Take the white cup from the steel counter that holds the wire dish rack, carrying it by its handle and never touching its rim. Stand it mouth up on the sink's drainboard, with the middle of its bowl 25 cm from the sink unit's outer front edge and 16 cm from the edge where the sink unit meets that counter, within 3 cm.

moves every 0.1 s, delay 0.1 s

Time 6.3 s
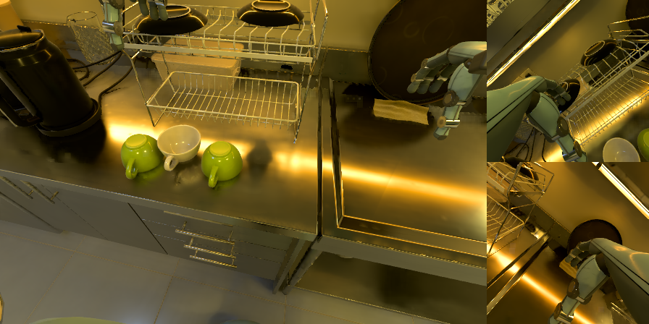C549 R583560332500600500522500598108t516523626i525655627m507655627r489656622l472656603e619556250 L459533352500600500478500402108t516477626i525345627m506345627r489344622l472344603e393533293

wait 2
Rr500488503l500497502
Rr499453501l502470515
Ri501500500r500422477l507429508
Rr502428450l509415472
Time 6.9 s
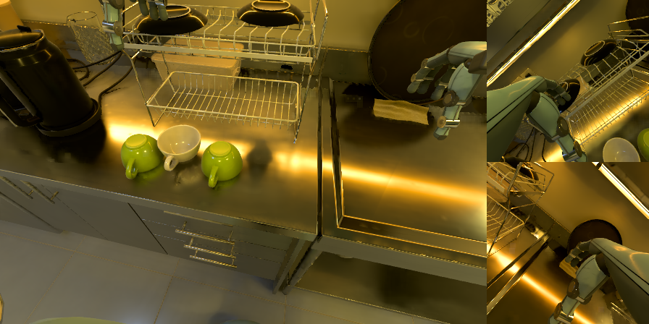C549 R583560332500600500522500598108t516523626i525655627m507655627r488603620l475618619e619556250 L459533352500600500478500402108t516477626i525345627m506345627r489344622l472344603e393533293

Rr502461454l504444448
Rr502489475l502480460
Rr501498493l500498481
Rr500499497l501500493
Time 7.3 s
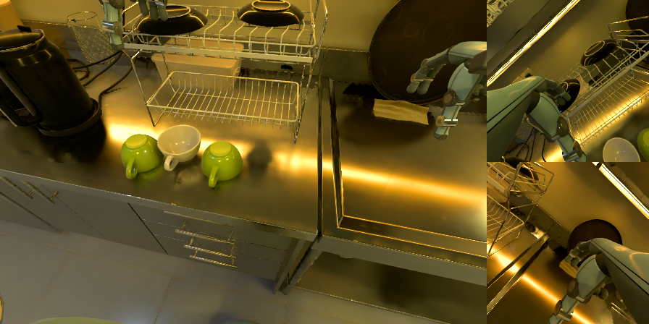C549 R583560332500600500522500598108t516523627i526655627m507655627r491564574l479560568e619556250 L459533352500600500478500402108t516477626i525345627m506345627r489344622l472344603e393533293

R499500500500499500500t500506501i500492500m500492500l501500495
R495500499500497499500t500512500i500488500m500488500
R490501499499493498500i500488500m500488500
R483502499499488496500t500510500i500488500m500488500
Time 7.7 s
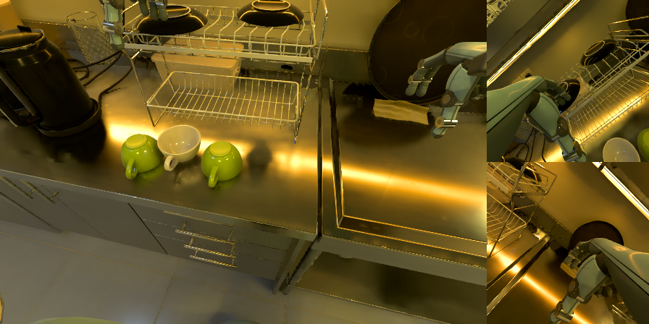C549 R581560332502600499517500599093t516534627i526643627m506644627r490563572l479561563e619556250 L459533352500600500478500402108t516477626i525345627m506345627r489344622l472344603e393533293

R477503499499483495500t500509501i500488500m500488500
R471503498499479493500i500488500m500488500
R466504498500476492500i500488500m500488500
R464505498500475492500t500505499i500488500m500488500
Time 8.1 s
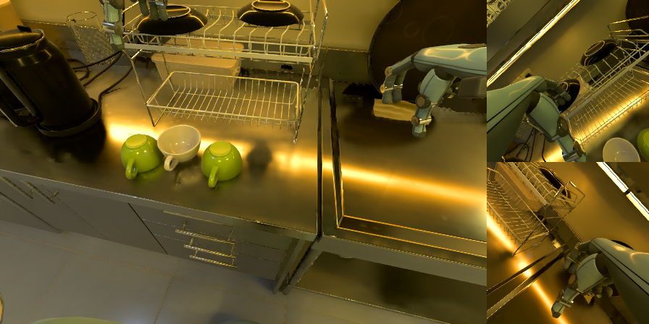C549 R569562332513599500486502599070t516541628i526627627m506628627r490563572l479561563e618556253 L459533352500600500478500402108t516477626i525345627m506345627r489344622l472344603e393533293

R464505497501475493500t500506500i500488500m500488500
R464506497502475493500t500510500i500488500m500488500
R464507497503475493500t500511500i500488500m500488500
R464507497504475493500t500511499i500495500m500495500
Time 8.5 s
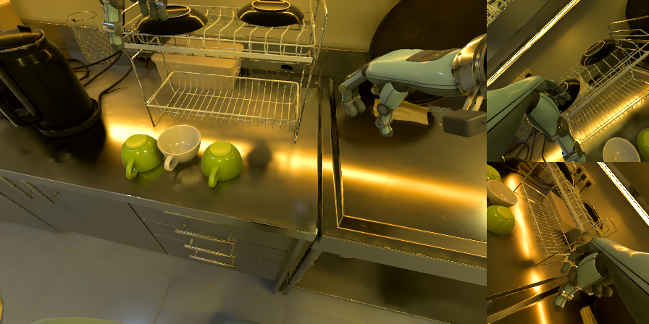C549 R553564331523597510450503586044t516551628i526611627m506612627r490563572l479561563e615558258 L459533352500600500478500402108t516477626i525345627m506345627r489344622l472344603e393533293

R464507497504475493500t500511499i500496500m500496500
R464508497505475494500t500511499
R464508497506475494500t500511501
R464509497507475494500t500506502
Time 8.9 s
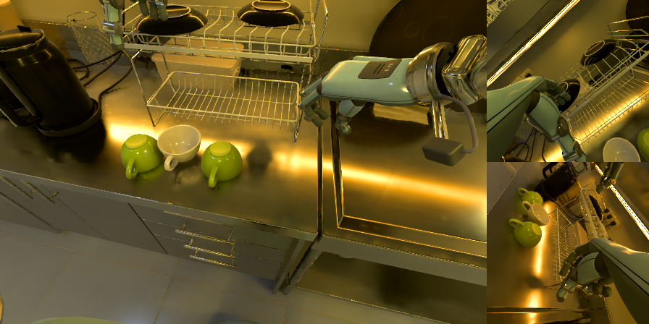C549 R537568331527592527421505561026t516566628i526608627m506608627r490563572l479561563e611560264 L459533352500600500478500402108t516477626i525345627m506345627r489344622l472344603e394533293

R464509497507475495500t500500499
R464510497507475496500t500502500
R464511497508475497500t499501500
R464511497509475498500
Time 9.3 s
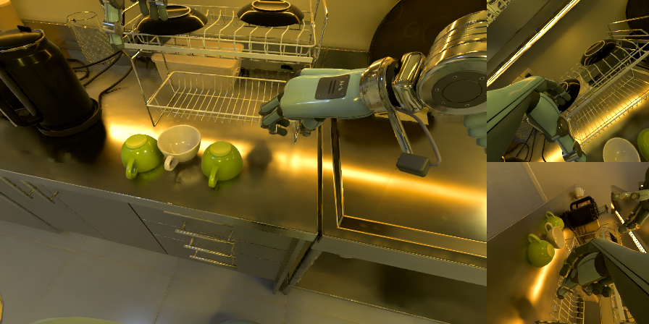C549 R521572331519586546404507527022t516570629i526608627m506608627r490563572l479561563e605564270 L459533352500600500478500402108t516477626i525345627m506345627r489344622l472344603e394533293

R464511498509475498500
R464511498509475498500t500501499e481513513
R464511498509475499500
R464512498509475500500
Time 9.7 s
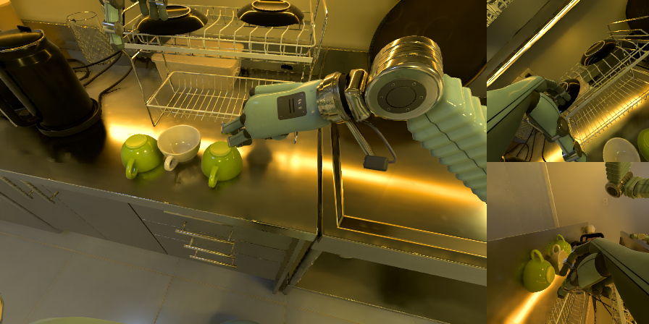C549 R501577331498578563401509485022t516570628i526608627m506608627r490563572l479561563e597569276 L459533352500600500478500402108t516477626i525345627m506345627r489344622l472344603e393533293

R464513499509475501500
R463514500509475502500
R463514500509476502500
R463513500509476503500
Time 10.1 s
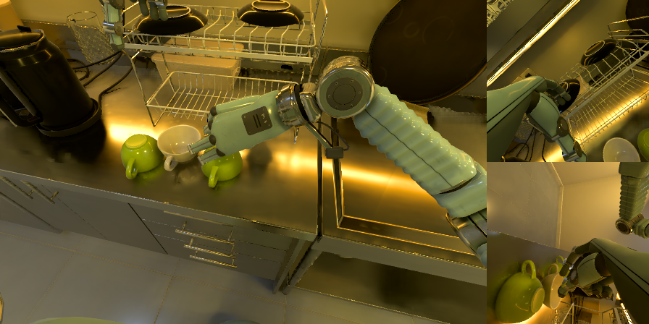C549 R486583331474570567411511455021t516570628i526608627m506608627r490563572l479561563e585573283 L459534352500600500478500402108t516477626i525345627m506345627r489344622l472344603e393533293

R465513500509476503500t500499500
R469512501508479503500
R475510501506483503500
R483507500504489502500
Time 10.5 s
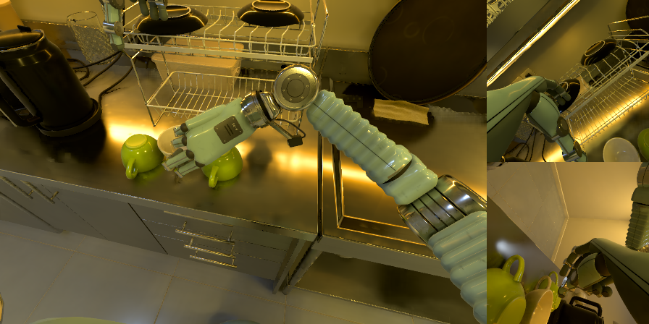C549 R470588331448560561431513429022t516569628i526608627m506608627r490563572l479561563e572576288 L459534352500600500478500402108t516477626i525345627m506345627r489344622l472344603e394533293

R490504500502493501500
R496501500
hold
hold
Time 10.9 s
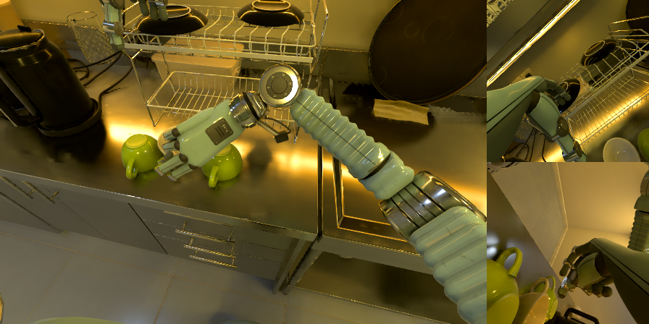C549 R468589331445559560434514426022t516569628i526608627m506608627r490563572l479561563e569576289 L459534352500600500478500403108t516477626i525345627m506345627r489344622l472344603e394533293

L500499499
hold
R498507499499499500500
R492523496494495501500
R487531497491493502500
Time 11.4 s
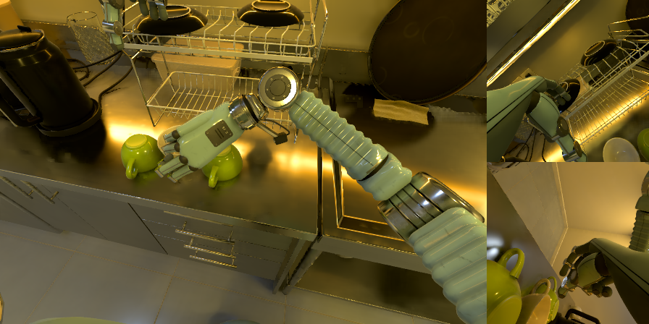C549 R466593330443561555437510423022t516569628i526608627m506608627r490563572l479561563e566577289 L459533352500600500478500402108t516477626i525345627m506345627r489344622l472344603e393533293

R485527502492493502500
R486520505494495502500
R488512506496497501500
R490507506
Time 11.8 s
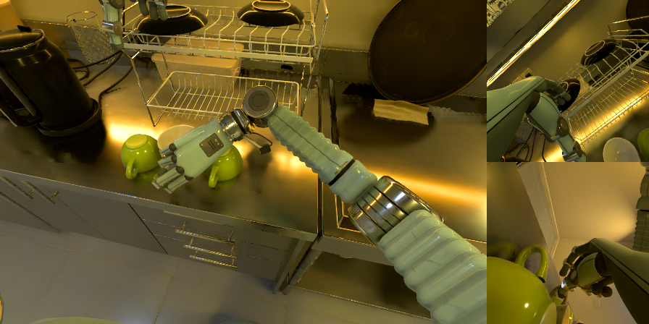C549 R459603332437564543443500418022t516569628i526608627m506608627r490563572l479561563e555579290 L459533352500600500478500402108t516477626i525345627m506345627r489344622l472344603e394532293

R491504506
R492503505
R494501504
R496500503t501505499i500495500m500495500
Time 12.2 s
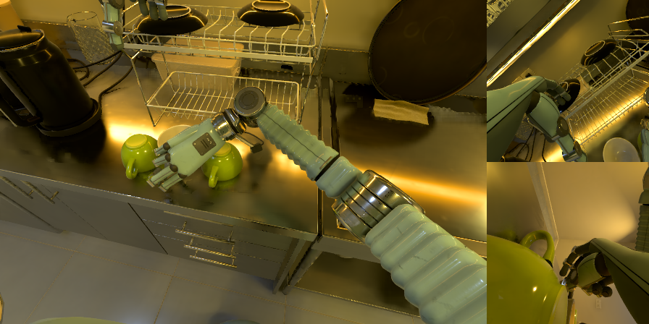C549 R456605334437564544443500418022t516569628i526608627m506608627r490563572l479561563e550577292 L459533352500600500478500402108t516477626i525345627m506345627r489344622l472344603e394532293

hold
R500500501t500506499i500495500m500495500
R501500501t500509499i500495500m500495500
R502499501i500495500m500495500
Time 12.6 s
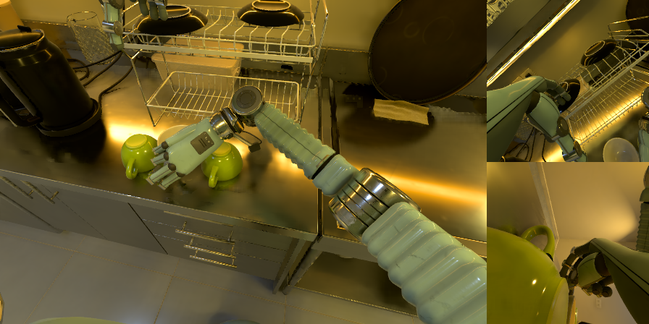C549 R455605335437564544443500418008t516577627i526601627m506602627r490563572l479561563e549577292 L459533352500600500478500402108t516477626i525345627m506345627r489344622l472344603e393532293

R502499501t500506499i500494500m500495500
Rt500505499i500499500m500495500
Rt500507497i499496498m500497498r500500498l501500498
Rt501515494i497491497m500493497r500500496l501500496
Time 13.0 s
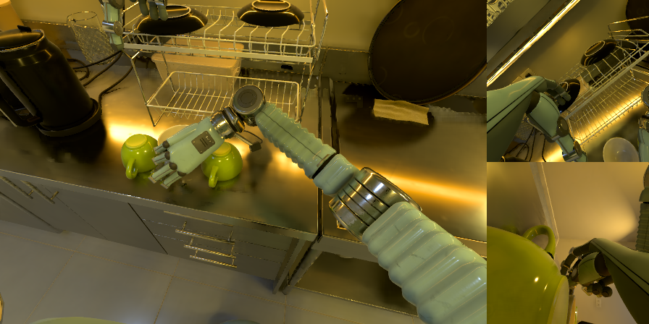C549 R456605335437564544443500418000t516582625i526599627m506597627r491563571l479561562e549577292 L459533352500600500478500402108t516477626i525345627m506345627r489344622l472344603e393532293

Rt501516493i497488496m500492496
Rt501513495i498490497m500494497r500500496l501500496
Rt502513494i498488497m499493497r500500496l501500496
Rt502515493i497487496m499492496r500500496
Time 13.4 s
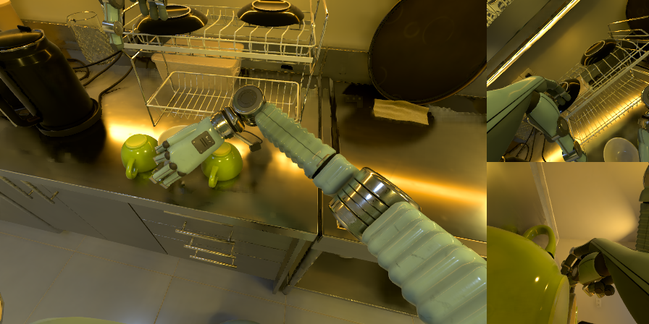C549 R456605335437564544443500418000t516584625i526599627m507596627r491562566l479561557e549577292 L459533352500600500478500402108t516477626i525345627m506345627r489344622l472344603e394532293

Rt502517492i497486496m499490496r499500496l500500497
Rt502518492i496485495r499500496l500500497
Rr499500496l500500497
Rt502516492i496484495l501501497
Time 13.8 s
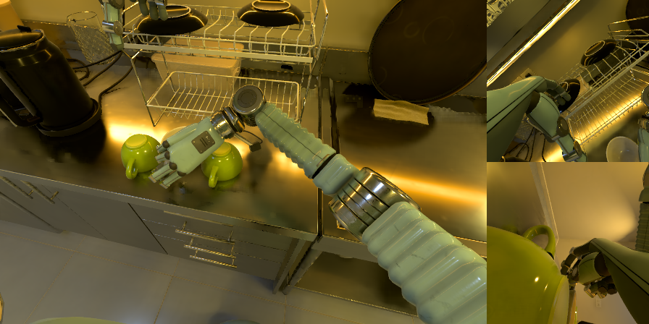C549 R456605335437564544443500418000t516585624i525600627m506595627r490562561l479561554e549577292 L459533352500600500478500402108t516477626i525345627m506345627r489344622l472344603e393532293

hold
R501499500r500502498l500501498
hold
hold
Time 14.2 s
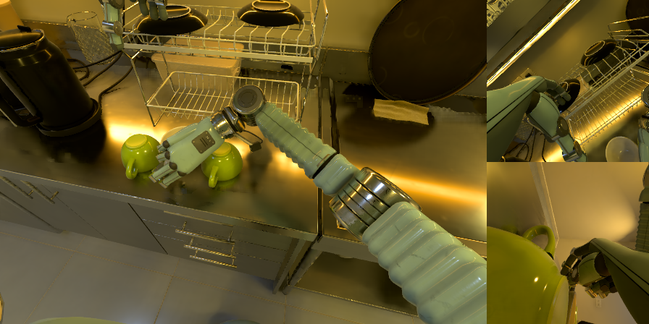C549 R456605335437564544443500418000t516585624i525600627m506595627r491563559l478563551e550577292 L459533352500600500478500402108t516477626i525345627m506345627r489344622l472344603e394532293

R500500499503499500500r499502499
R501499499507497499500
R501498499509496499500
R501496498510496500500
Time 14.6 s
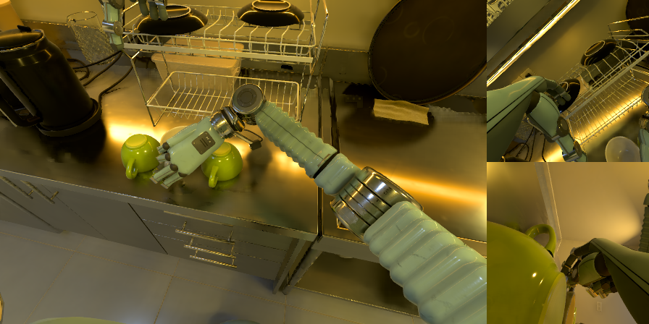C549 R456604335436561547446508416000t516585624i525600627m506594627r490565558l478563551e550576292 L459533352500600500478500402108t516477626i525345627m506345627r489344622l472344603e394532293

R501493498509496500500
R501491499508496499500
R500489500
R500489499502499500500
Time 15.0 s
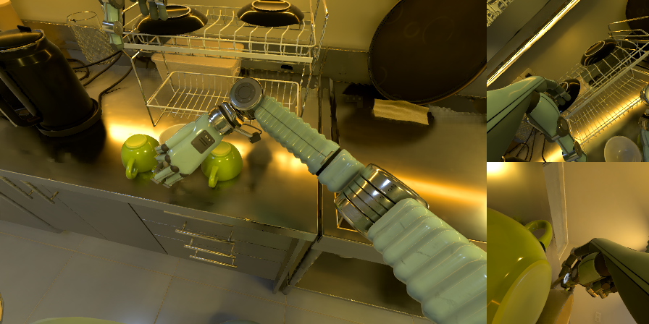C549 R456601335434556550450517415000t516585624i525600627m506593626r490565558l478563551e551575293 L459533352500600500478500402108t516477626i525345627m506345627r489344622l472344603e393532293

R501493499
R501497500501500500500
hold
hold
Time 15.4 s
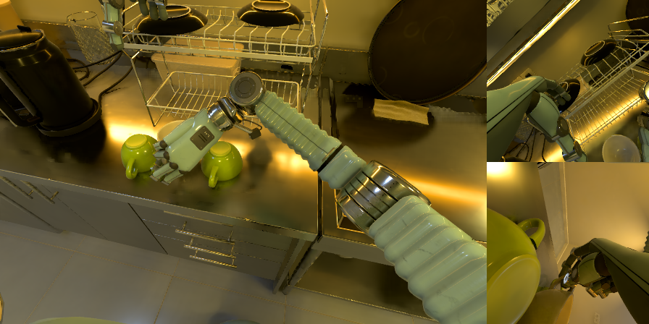C549 R456599335434556550451517415000t516585624i525600627m506593626r490565558l478563551e552574293 L459533352500600500478500402108t516477626i525345627m506345627r489344622l472344603e393532293

R501492497502501500500
R503484495503501500500t502515493
R510475492504502499500e519493502
R518469489504504499500e529493500
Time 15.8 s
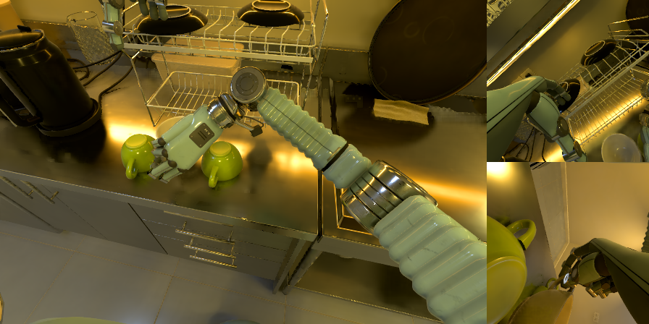C549 R458593333435555553449520416000t516585624i525600627m506593626r490565558l478563551e556573293 L459533352500600500478500402108t516477626i525345627m506345627r489344622l472344603e393533293

R531472484503505500500e539499493
R543480481501506501500e546505485
R550489483500507501500e548508478
R552496487500508500500e547508474
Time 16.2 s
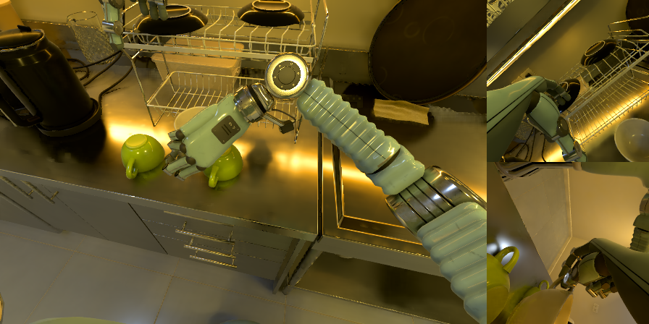C549 R476583326441553561441522423000t516585624i525600627m506593626r490565558l478563551e576574287 L459533352500600500478500403108t516477626i525345627m506345627r489344622l472344603e394532293

R552501493500509500500e544506472
R553503498500509500500
R554503500500509500500
R554503501500509499500
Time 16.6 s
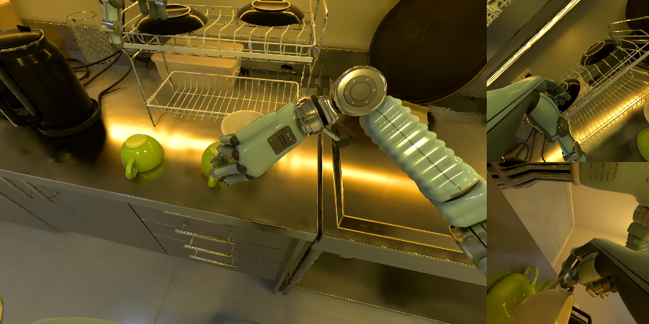C549 R499584324450553568430522432000t516585624i525600627m506593626r490565558l478563551e594577273 L459533352500600500478500403108t516477626i525345627m506345627r489344622l472344603e393532293

R553503501500510499500
R553505503500510500500
R553507506500509500500
R553509510501509499500
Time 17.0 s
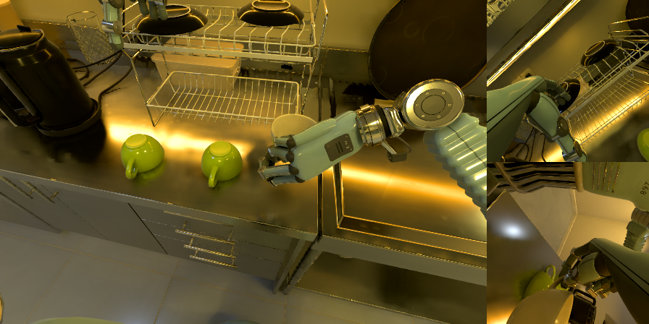C549 R523586326460553575421521442000t516585624i525600627m506593626r490565558l478563551e606576258 L459533352500600500478500403108t516477626i525345627m506345627r489344622l472344603e393532293

R552510512501509499500
R551511513500509500500
R552512513500509499500e512494480
R552513512501509499500e510494483
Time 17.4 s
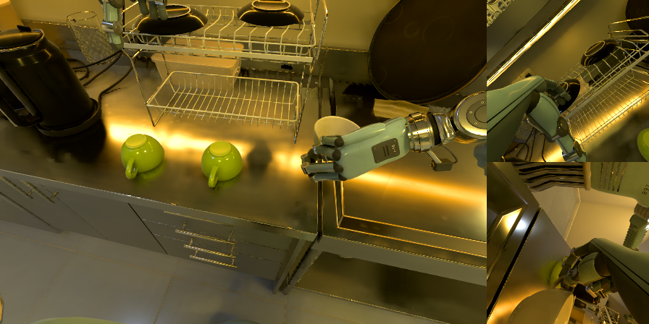C549 R546591331470553579414521453000t516585624i525600627m506593626r490565558l478563551e612575248 L459533352500600500478500403108t516477626i525345627m506345627r489344622l472344603e393532293

R551514509501507499500e507497485
R551516506500505499500t501515493i498484494e505498489
R549519505500504499500e503499492
R544521505501504499500e502500495
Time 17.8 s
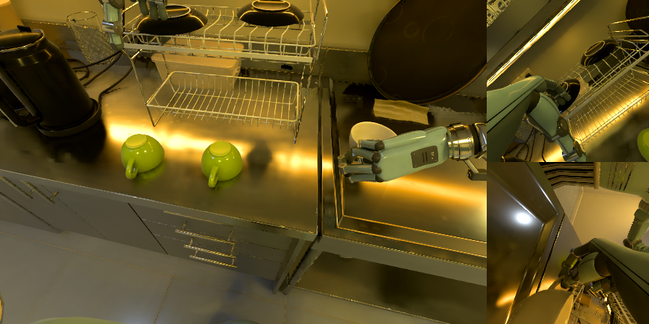C549 R569598334477553581411521460000t516585624i527599627m506593626r490565558l478563551e614574243 L459533352500600500478500403108t516477626i525345627m506345627r489344622l472344603e393532293

R531522503501503499500t501519490i495481494m499489495
R518522501500502499500
R509517501
R504511500
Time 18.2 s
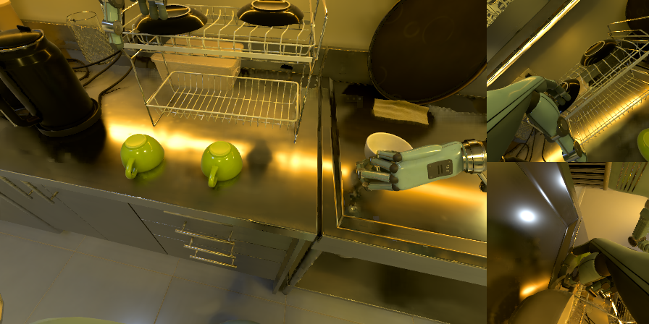C549 R579608335479553582410521463000t515587624i528598627m503590626r490565558l478563551e613576243 L459533352500600500478500402108t516477626i525345627m506345627r489344622l472344603e393532293

Rt503516492m502492497
hold
R500499500
hold
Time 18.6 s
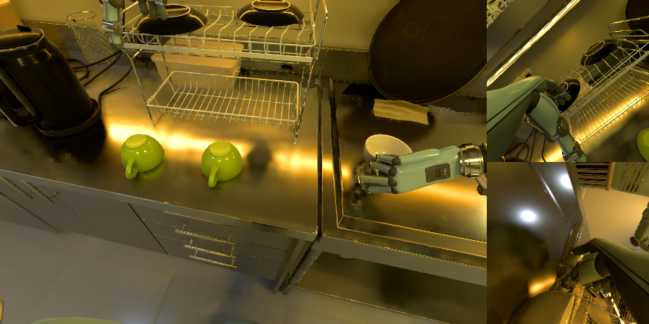C549 R579609335479553582410522463000t515586624i528598627m506590626r490565558l478563551e613577243 L459533352500600500478500402108t516477626i525345627m506345627r489344622l472344603e393532293

hold
hold
R499500499t501509496i497490497m500495498
Rt500501500i500499500m500499500
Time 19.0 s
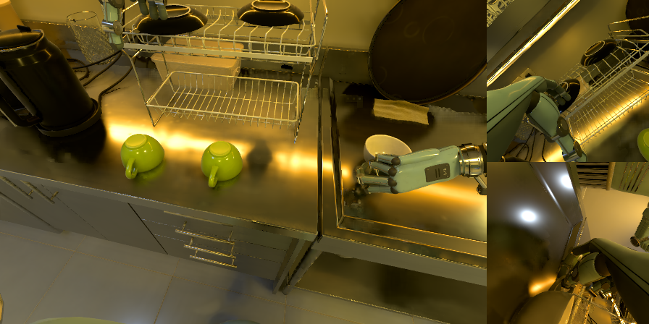C549 R579609335479553582410522463000t516586624i528598627m506591627r490565558l478563551e613577243 L459533352500600500478500402108t516477626i525345627m506345627r489344622l472344603e393532293

Rt500498500i500502500m500502500
R499500499t499496501i500504500m500504500
R497501498t499490502i499511499m500512500r500500502l500500502
R496501497t500482501i499514499m500514500r501496505l501498507
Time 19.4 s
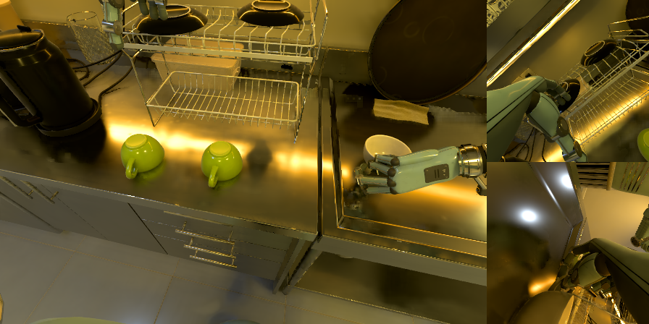C549 R578609335479553582410522463003t515581625i528604627m506597627r490565558l478563552e613577242 L459533352500600500478500402108t516477626i525345627m506345627r489344622l472344603e393532293

R496500497t501484500i498508500m501515500r500500506l501499504
R497500498t502490499i498502500m501508500r500500505l502499507
R497501498t502498499i499498500r499503506l502500505
Rt502502499r500501505l502499504
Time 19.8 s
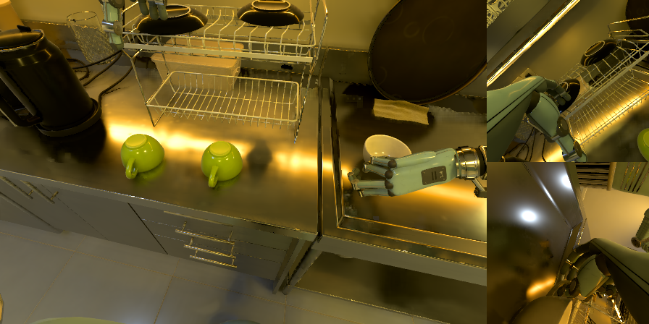C549 R576610334479553582410522463028t518567625i526611627m507611627r490564567l479561561e613578241 L459533352500600500478500402108t516477626i525345627m506345627r489344622l472344603e393532293

R498500499t499502501r500500503l501500502
Rt498499502r500500502l501500501
Rt498497500r500500502
Rt500501498r500500502
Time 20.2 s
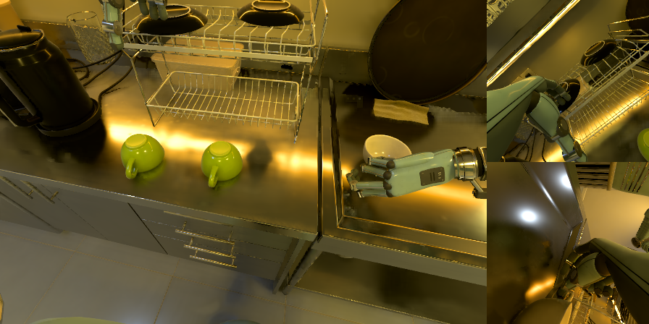C549 R576610334479553582410522463029t516565627i526611627m507611627r491564569l479561562e613578241 L459533352500600500478500402108t516477626i525345627m506345627r489344622l472344603e393532293

Rt500502499
Rr500499502
R500500499
R501500497
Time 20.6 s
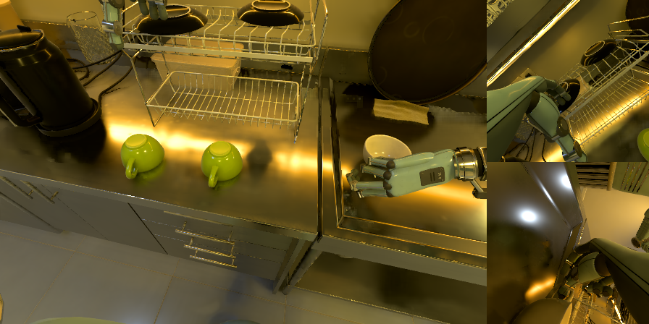C549 R576610334479553582410522463027t516567626i526611627m507611627r491563572l480561562e613578241 L459533352500600500478500402108t516477626i525345627m506345627r489344622l472344603e393532293

R502500494
R504499490
R506497487
R507492484
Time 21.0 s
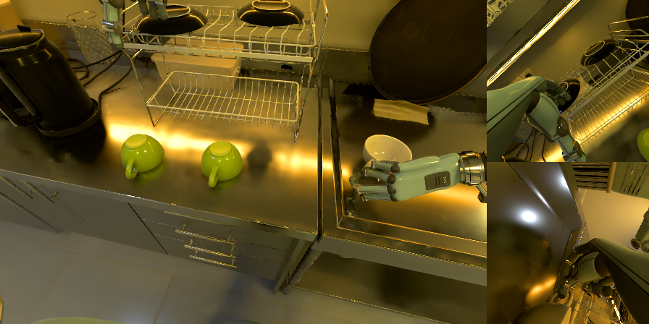C549 R578609329480553582410522463027t516567626i526611627m507611627r491563572l480561562e614577237 L459533352500600500478500403108t516477626i525345627m506345627r489344622l472344603e393532293

R506487480
R501481476
R497475473e510485474
R495470470e511481471
